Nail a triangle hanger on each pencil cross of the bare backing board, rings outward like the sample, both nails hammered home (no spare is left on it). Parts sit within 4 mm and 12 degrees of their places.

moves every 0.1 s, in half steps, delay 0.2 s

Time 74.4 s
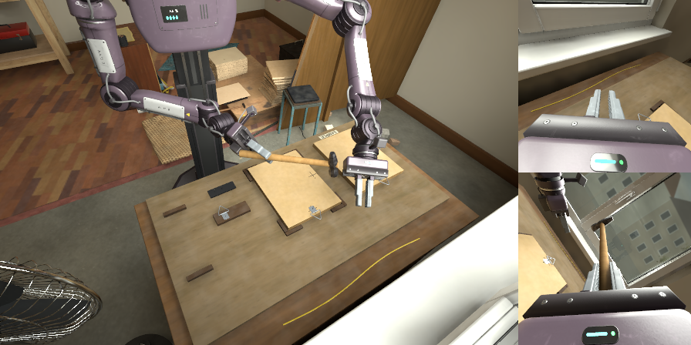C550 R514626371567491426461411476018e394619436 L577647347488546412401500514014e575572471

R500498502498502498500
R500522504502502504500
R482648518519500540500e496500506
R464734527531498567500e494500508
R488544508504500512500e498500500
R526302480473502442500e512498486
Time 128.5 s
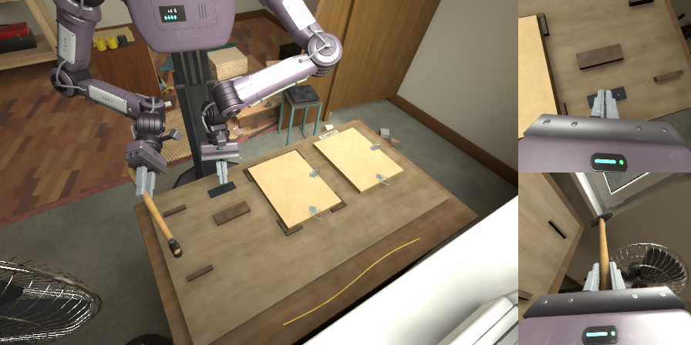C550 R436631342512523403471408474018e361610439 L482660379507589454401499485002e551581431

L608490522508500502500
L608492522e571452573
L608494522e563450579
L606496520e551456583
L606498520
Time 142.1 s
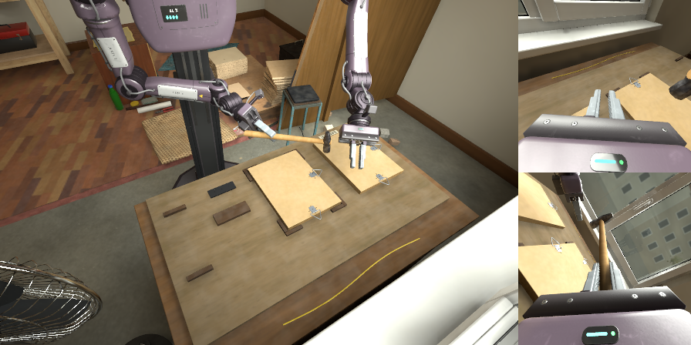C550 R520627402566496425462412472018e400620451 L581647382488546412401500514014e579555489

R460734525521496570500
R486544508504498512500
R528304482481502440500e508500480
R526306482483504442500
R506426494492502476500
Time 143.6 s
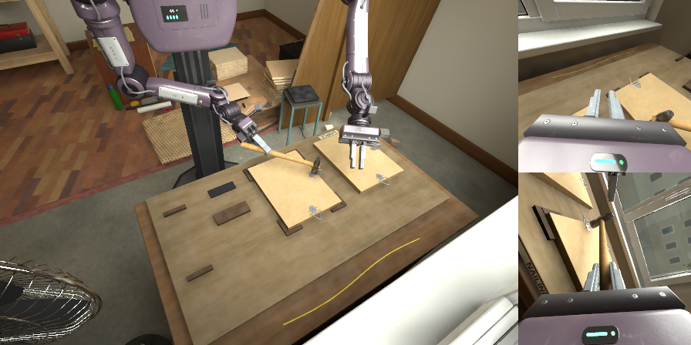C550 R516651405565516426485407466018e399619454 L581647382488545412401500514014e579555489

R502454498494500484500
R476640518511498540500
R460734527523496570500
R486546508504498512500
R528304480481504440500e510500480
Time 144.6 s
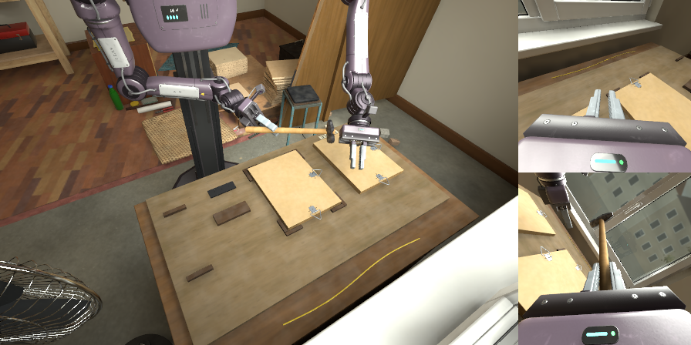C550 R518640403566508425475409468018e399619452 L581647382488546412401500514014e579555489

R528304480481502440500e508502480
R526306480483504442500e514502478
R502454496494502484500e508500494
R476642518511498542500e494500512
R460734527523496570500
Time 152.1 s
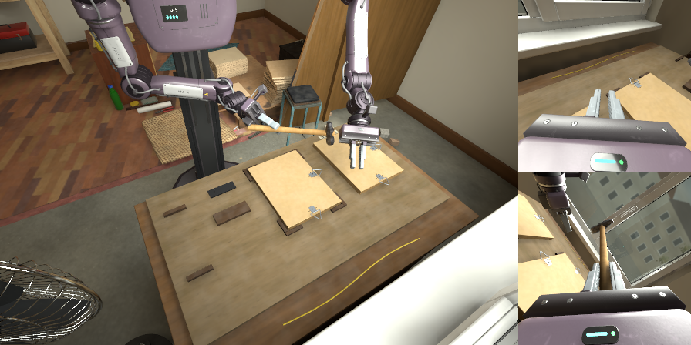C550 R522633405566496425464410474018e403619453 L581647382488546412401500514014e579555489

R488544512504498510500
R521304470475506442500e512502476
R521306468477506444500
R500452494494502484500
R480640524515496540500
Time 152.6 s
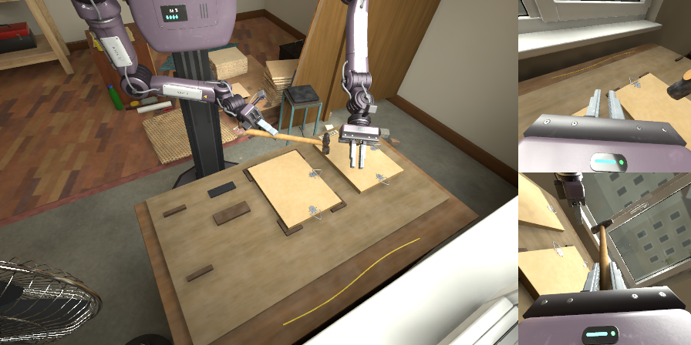C550 R522629404565491425460412476018e403619452 L581647382488545412401500514014e579555489

R467734541529492569500
R488544512504498510500
R522304472475506442500e512500478
R521306468477506446500
R502454494494502486500
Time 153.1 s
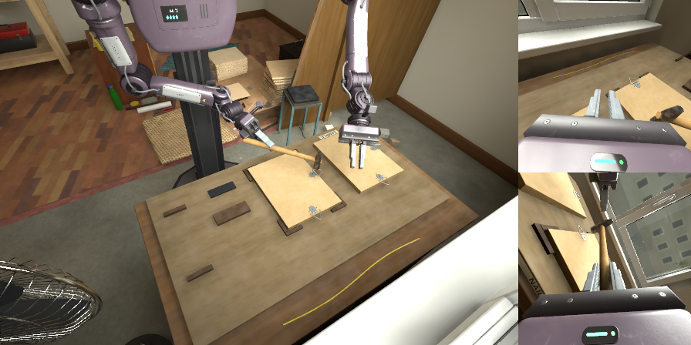C550 R522630405565493425462411475018e402619453 L581647382488545412401500514014e579555489

R480642524515496538500
R467736541529492567500
R488544512504498512500
R520304472475506442500e510502478
R521308468477506444500
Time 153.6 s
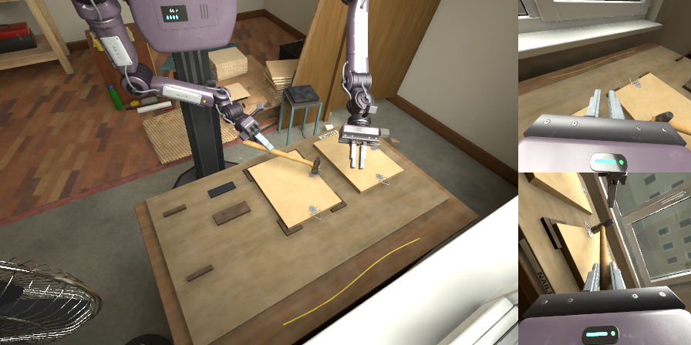C550 R520644407566506426474408470018e402619455 L581647382488545412401500514014e579555489

R502454494494502486500
R482640524515496540500
R467734541529492567500
R488544512504498510500
R521304470475506442500e510502476
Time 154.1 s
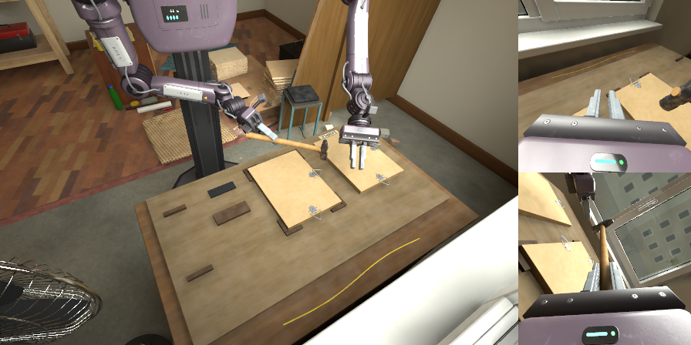C550 R518656409566518427486408465018e402619456 L581647382488545412401500514014e579555489

R521304468477506444500
R504426490490502478500
hold
hold
hold
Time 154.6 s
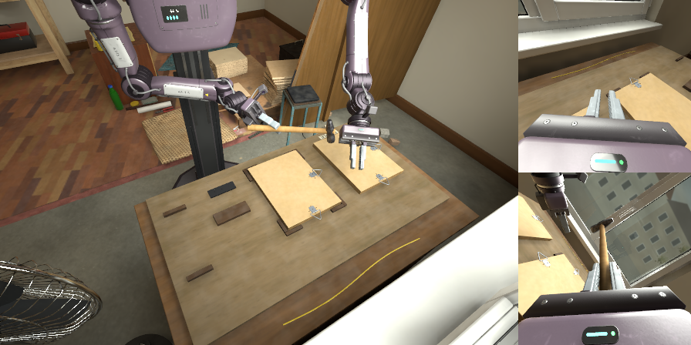C550 R522628404565490424459412477018e403619452 L581647382488546412401500514014e579555489

hold
R496498496500500498500
R492522496504500506500
R478648516519496544500
R465736535529494569500
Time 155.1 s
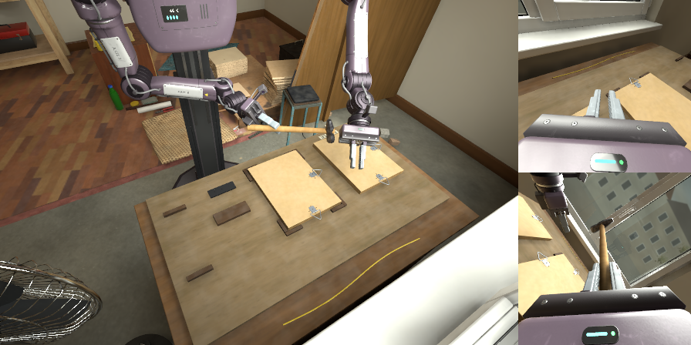C550 R521630404565493424461411475018e403619452 L581647382488546412401500514014e579555489

R488546512504498510500
R522302474477506440500e510500478
R522304472479506444500
R502454494492502486500
R480642522513496540500
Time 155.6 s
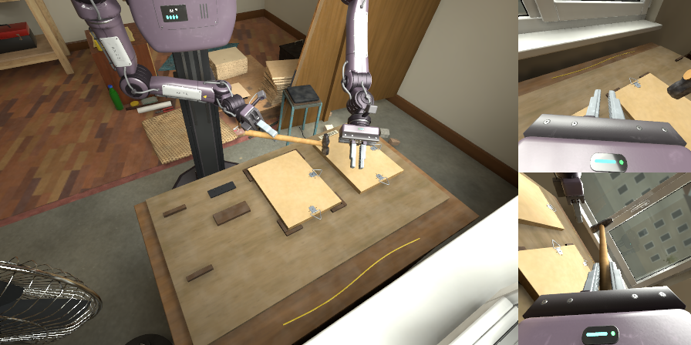C550 R521629403565492424460412475018e403619452 L581647382488545412401500514014e579555489

R465734537527492568500
R488544512506498512500
R522302474477506440500e510502480
R522306472477506444500
R502454494492502486500
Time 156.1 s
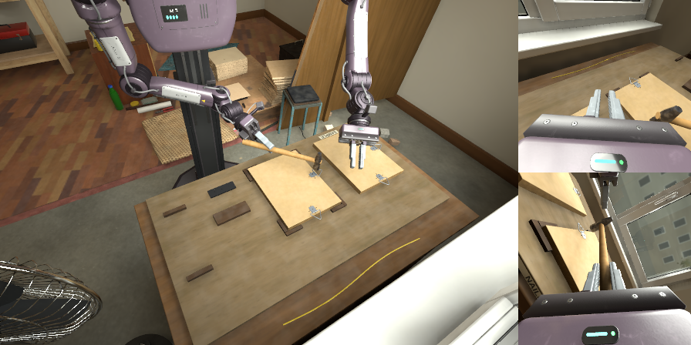C550 R521631404565494424462411474018e402619453 L581647382488545412401500514014e579555489

R480640522515496540500
R463734537529492567500
R486544512504498510500
R522304472477506442500e512500480
R523306470479506444500e516500476
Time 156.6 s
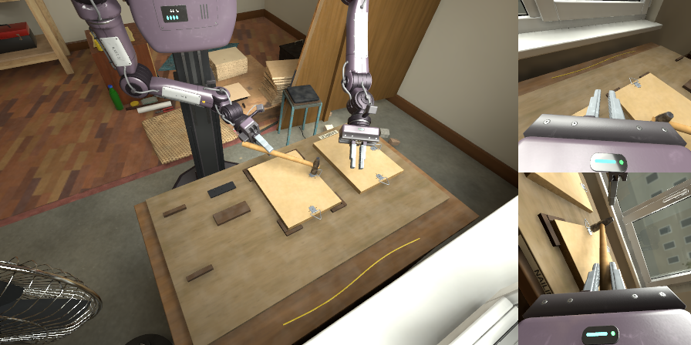C550 R519645406566507425475408469018e401619455 L581647382488545412401500514014e579555490

R502452494492502484500
R480640524513496540500
R465734537527494568500
R488544512506498510500
R524304474477504442500e508502478
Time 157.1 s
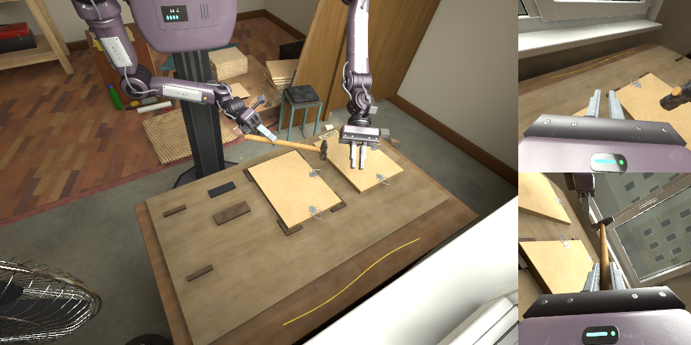C550 R517657407565518426486407465018e402619455 L581647382488545412401500514014e579555489

R523306470477506444500
R502454494494502484500
R480640522515496540500
R463734537527492568500
R486544512504498512500
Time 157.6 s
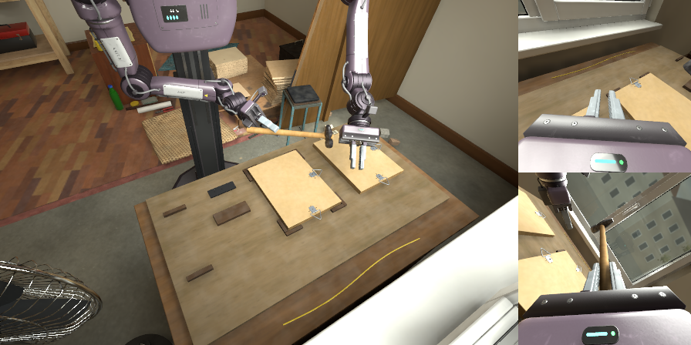C550 R520642405566505425472409470018e402619454 L581647382488546412401500514014e579555489

R522304474477506442500e510500478
R523306470479506444500
R502454494492500484500
R482640522513496538500
R465734537527494568500
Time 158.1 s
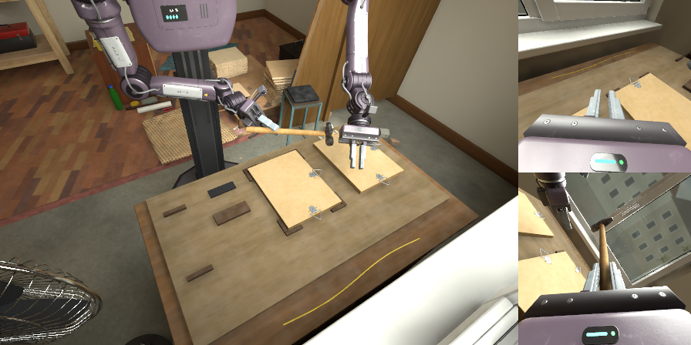C550 R521630403565493424461411475018e403619452 L581647382488546412401500514014e579555489

R488544512506498512500
R522302474477506442500e508502478
R521306470479506444500
R502454494492502484500
R480640522513496538500
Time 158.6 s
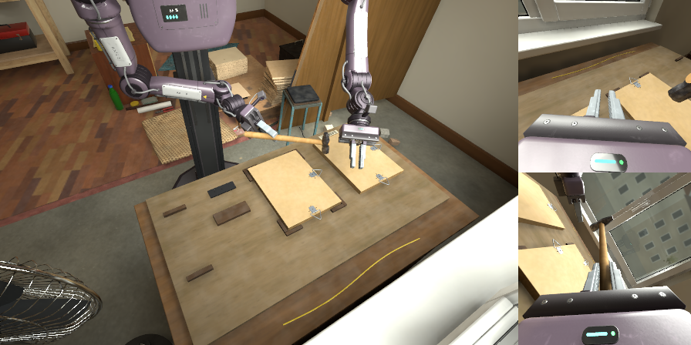C550 R521629403565493424461412474018e403619452 L581647382488546412401500514014e579555489

R465734537527494568500
R488544512506498512500
R524302474477504440500e508500478
R521306470479506444500
R504428490490502478500
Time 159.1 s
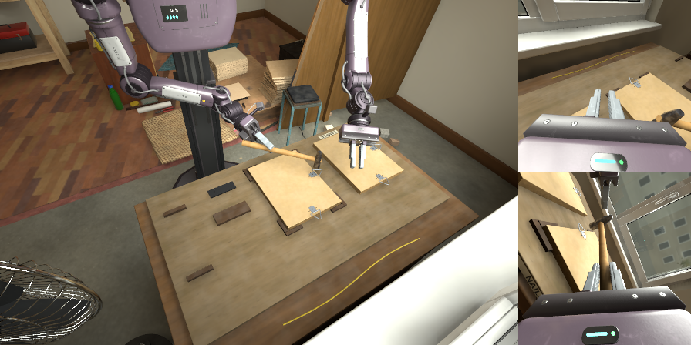C550 R521631404565494425462411474018e402619453 L581647382488545412401500514014e579555489

hold
R496496504
hold
R494496496502500500500
R490522494506498508500
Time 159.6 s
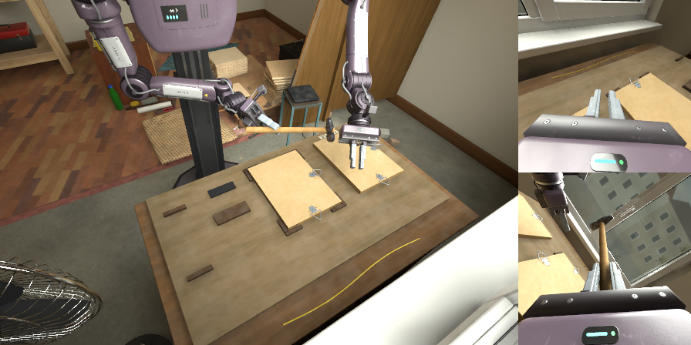C550 R521628403565491424460412475018e403619452 L581647382488545412401500514014e579555489

R474648510517496544500
R460736527525496570500
R488544510504500512500
R528302478479504440500e508502480
R526304478481504442500e512502476
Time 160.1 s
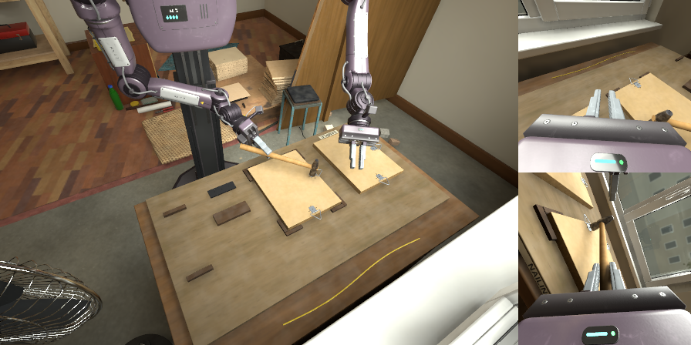C550 R518645404566510425477408468018e400619454 L581647382488545412401500514014e579555489

R502450496494500484500
R476640518513496540500
R459734529523496568500
R488544510504500512500
R528302478479504440500e510500482
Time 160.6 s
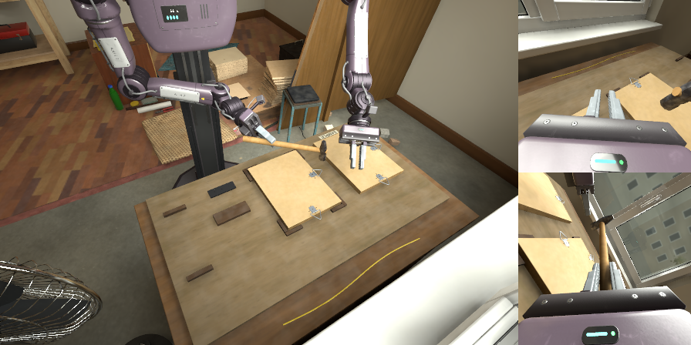C550 R516658405564520426488407464018e400619453 L581647382488545412401500514014e579555489

R526306476481504442500e512500478
R502454496494500484500
R476640520513498540500
R459734531523496570500
R488542510504498512500
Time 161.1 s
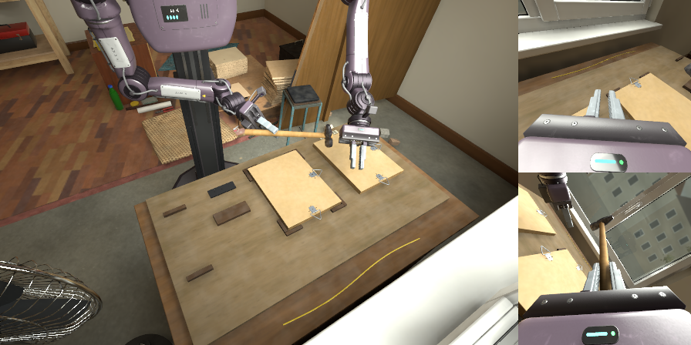C550 R519642403566507425474409468018e401619452 L581647382488546412401500514014e579555489

R528302478479504440500e508502478
R526306476481504442500
R502452494494500484500
R476638518513496540500
R459734531523496568500
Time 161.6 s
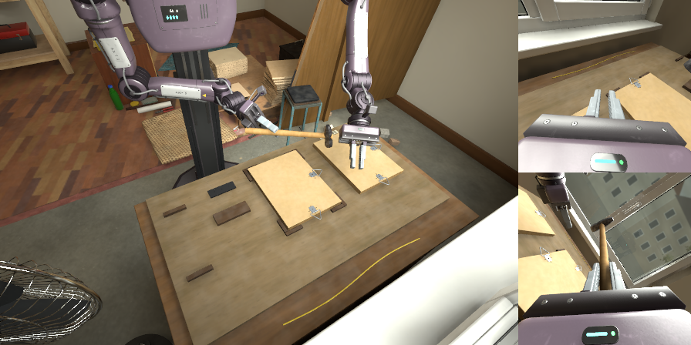C550 R521630402566496425463411472018e401620451 L582647382488546412401500514014e579555489

R488544510504500512500
R528304478479504440500e510500482
R526306476481504442500e512500478
R502452496494500484500
R476638518513498540500
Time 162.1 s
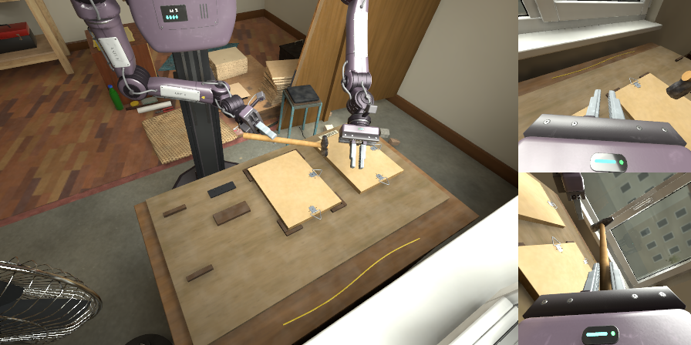C550 R521630402565495424462412473017e402619451 L581647382488545412401500514014e579555489

R459732531523496570500
R488544510504498512500
R528304478479504440500e508500480
R526306476481504442500e514500478
R506426492
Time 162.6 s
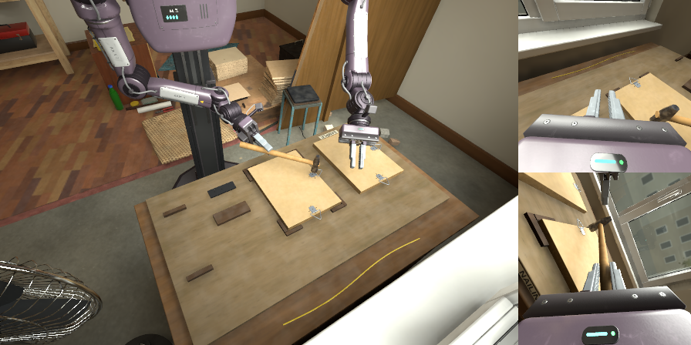C550 R520631402566497425464411472017e401619452 L581647382488545412401500514014e579555489

R496488502496500494500
hold
hold
R500498504
R498524508502500506500
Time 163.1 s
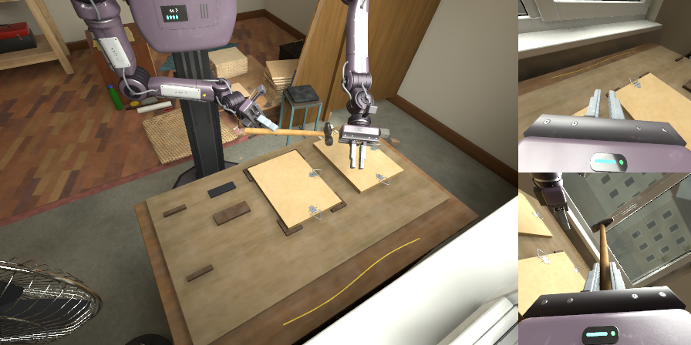C550 R520628402565493425460412474017e401619451 L581647382488545412401500514014e579555489

R480648522515496544500
R461734531525494570500
R486544510504498512500
R526304476479504440500e510502480
R526306476479504444500e516502478
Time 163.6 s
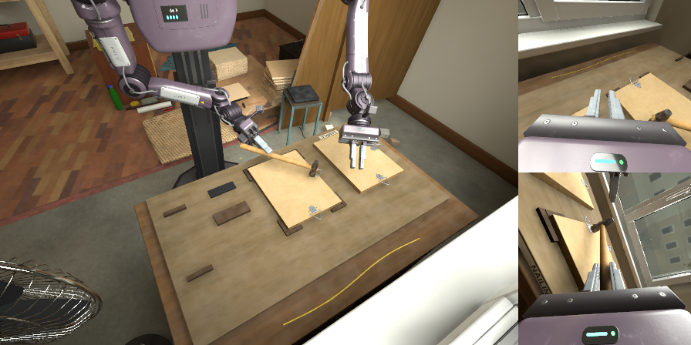C550 R519646405566510426478408467018e400619454 L581647382488545412401500514014e579555489

R504450496492502484500e508500494
R478640520513498540500e494500512
R459734533525496568500e498498518
R486542510504498510500
R526304476479504440500
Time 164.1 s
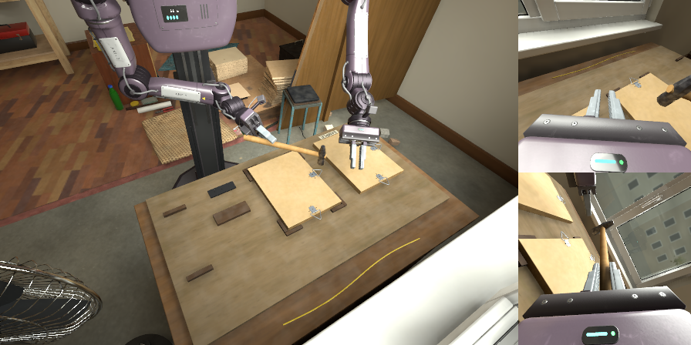C550 R517657406565521427489408464017e401619453 L581647382488546412401500514014e579555489

R526308474481504444500
R504452496492502484500
R476640520513496540500
R459734533525494570500
R486544510504498512500e500500500
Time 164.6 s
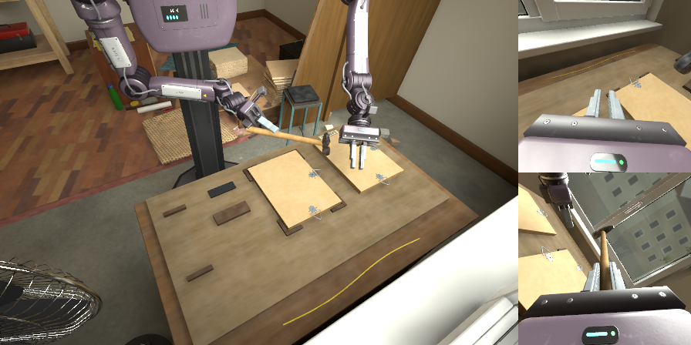C550 R520642404566507425474409468017e401619453 L582647382488546412401500514014e579555489

R528304476477504440500e512502478
R526308474481504444500e514502480
R502452496494502484500e508500496
R476640520513498540500e494498512
R459734533525494570500e498498520
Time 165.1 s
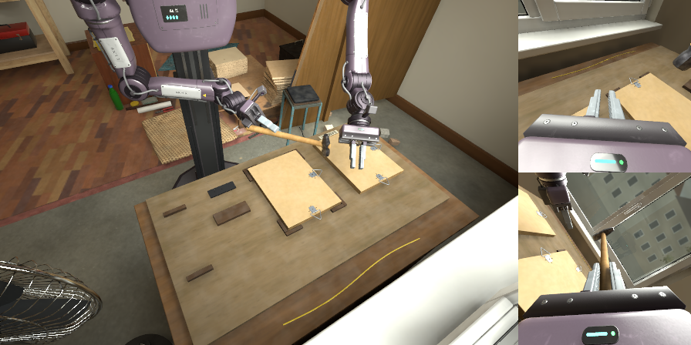C550 R521634403566500425467410471017e402619451 L582647382488546412401500514014e579555489

R486544510504498512500e500500504
R528304478477504440500e510502484
R526308474481504444500e514502482
R502452496494502484500
R476640520513498540500
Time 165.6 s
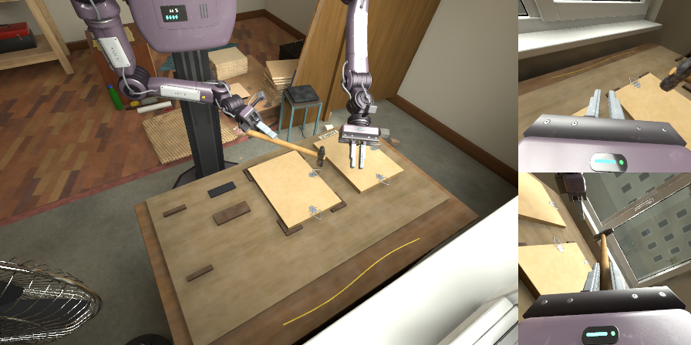C550 R521630402566495425462412473017e402620451 L581647382488546412401500514014e579555489

R461734533523494568500
R488544510504498512500
R526306476479504442500e510500478
R524308474481504444504
R506426492490502476504
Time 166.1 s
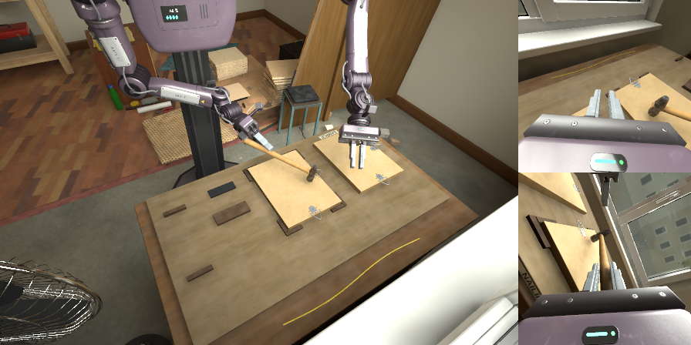C550 R521631403566497425464411472017e401619452 L581647382488545412401500514014e579555489

R498488502
hold
R496498502498500498500
hold
hold
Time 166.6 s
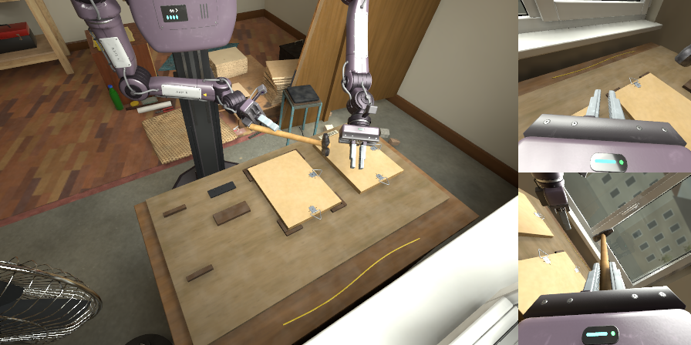C550 R521629402565494424461412474017e402619451 L581647382488545412401500514014e579555489

hold
hold
hold
R494496498502496504500
R486520496508494518500
R468646507515494554500
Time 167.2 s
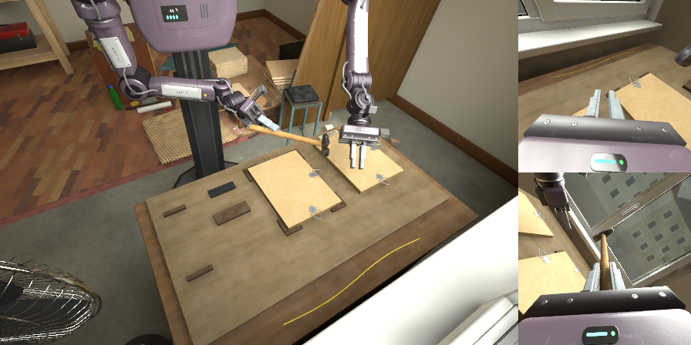C550 R521629402566496425463411472017e401619450 L581647382488545412401500514014e579555489

R456734519519496572500
R488546508502500512500
R530308489485502440504e504502482
R528310486487502444500
R502448496494500482504
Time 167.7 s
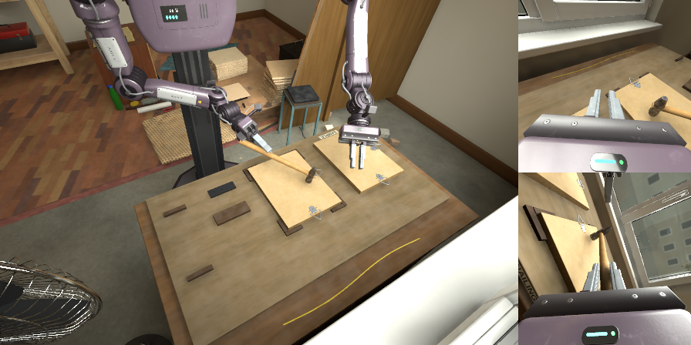C550 R520631401568503426470410469017e398620450 L581647382488545412401500514014e579555489

R474640514509498542500
R456734521519498570500
R486544508502500512500
R530308487483502442504e504500482
R530310485487502446500
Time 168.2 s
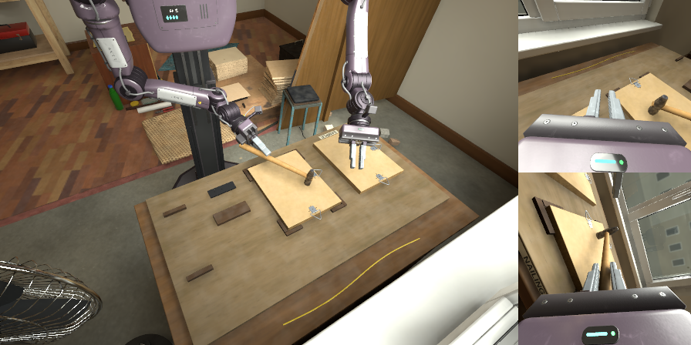C550 R517646403567515427484407466018e398620451 L581647382488545412401500514014e579555489

R504450498494500482504
R474640516509498540500
R456734523519498570500
R486546506504500512500e500500500
R532308487485500442504e502502478
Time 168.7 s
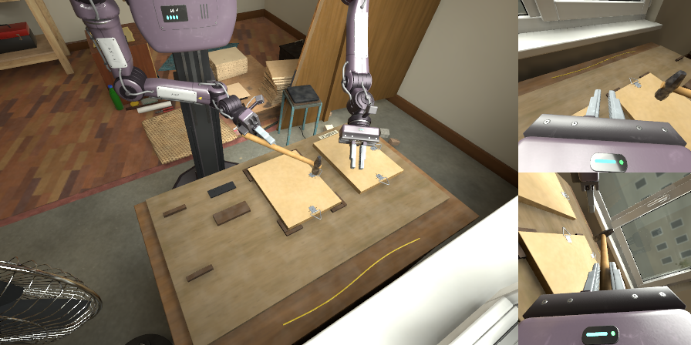C550 R515657403564524427494407464019e398620452 L581647382488545412401500514014e579555489

R530310485487500446500
R506424496490500474504
R496490502
R496496502
hold
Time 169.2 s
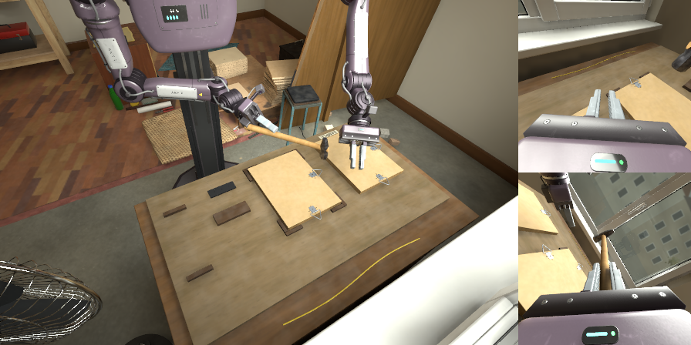C550 R520629401568499427467411470017e399620449 L581647382488546412401500514014e579555489

hold
hold
R484500490506504494500
R468502477514506488500
R449506463524510480500
R431510449532512475500
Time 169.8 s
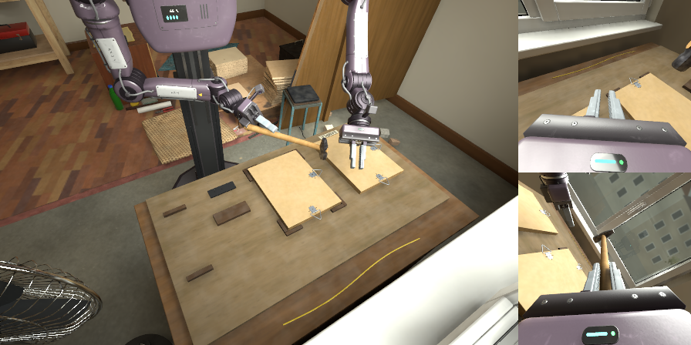C550 R518629400567501425464413467017e397620449 L581647382488545412401500514014e579555489

R423512443536514473500
R423512441536514473500
R423512441536514473500
R425512443537516471500
R425514445537516471500e456490495
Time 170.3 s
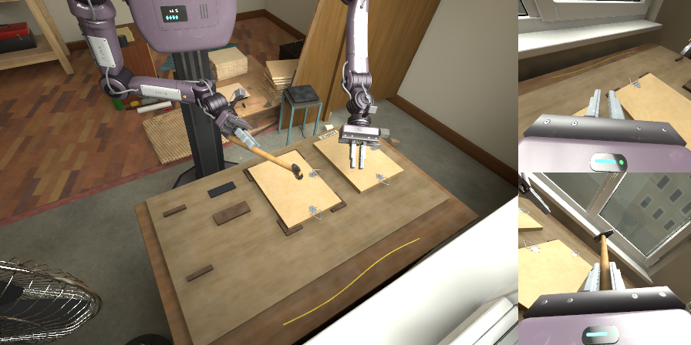C550 R497633383558514420440441446017e383618451 L581647382488545412401500514014e579555489

R423514443537514471500
R423512443537514471500
R423512443536514473500
R425512445536516473500
R425514445537516471500
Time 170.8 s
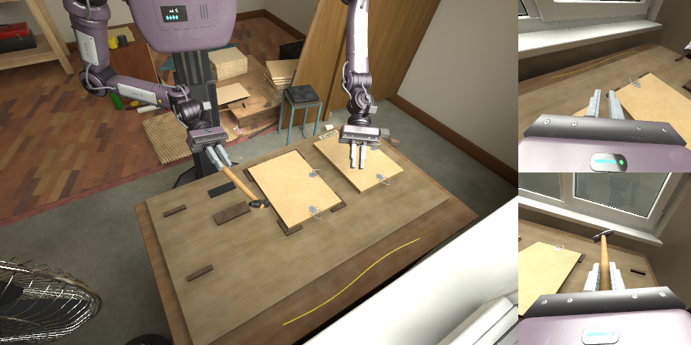C550 R477638367552530420421481441017e370614449 L581647382488545412401500514014e579555489

R425514445537514471500
R425512445537514471500
R427512447537516471500
R431518451534514473500
R447530463526512480500
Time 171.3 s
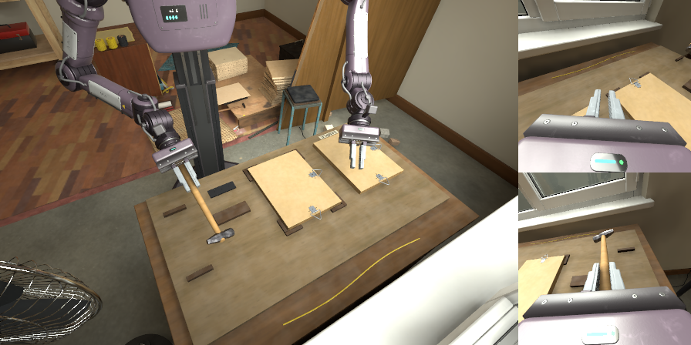C550 R457642352551546427414523454017e357608446 L581647382488546412401500514014e579555489

R464544475516508486500
R484558490506504492500
R494562498
R498554504
R498542502
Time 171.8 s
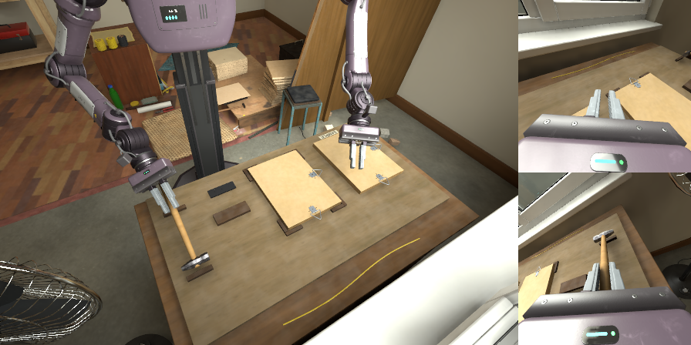C550 R449656345552551431415538463017e356607444 L581647382488546412401500514014e579555489

R496536502
R496526498
R498518496
R498512496
hold
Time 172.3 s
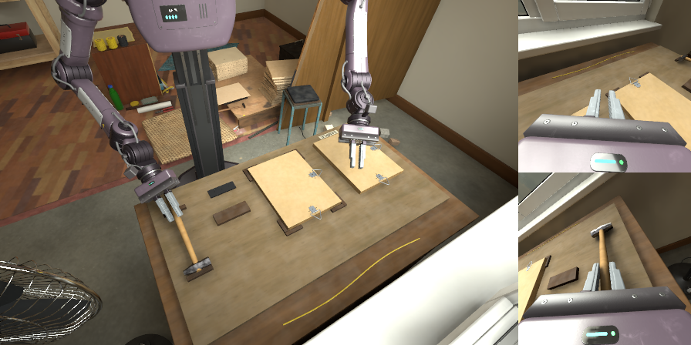C550 R449663346554549432416539462018e358609445 L581647382488545412401500514014e579555489

R498502494504502502510
hold
hold
R500500496500504502500
hold
